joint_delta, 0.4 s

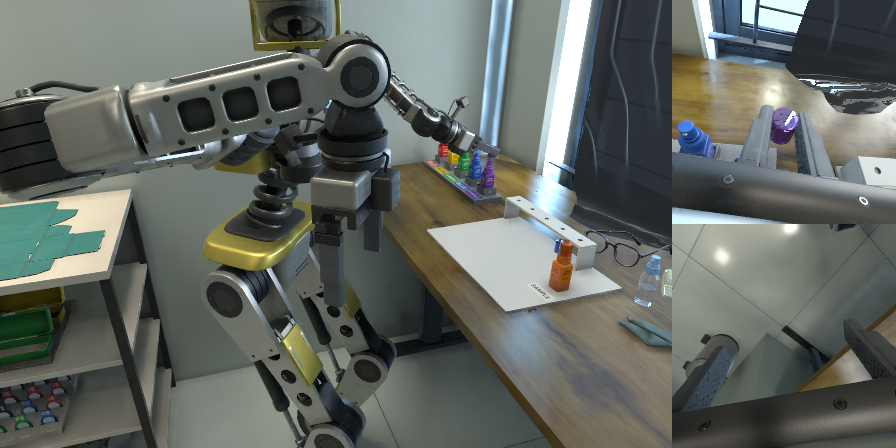R joints 33 101 -15 128 -71 99 -146, 282 -370 287, 0 0 -100, 0 100 0, 110. L joints 76 114 -117 129 -20 -45 -66, 336 533 151, 78 46 -42, 51 -86 0, 22. Torso joints 386. Base. Camera 451 -810 569, -36 82 -44, 92 38 -3

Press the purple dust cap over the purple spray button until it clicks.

R501501499501500499500500 L507523496467479557513478 B500500500
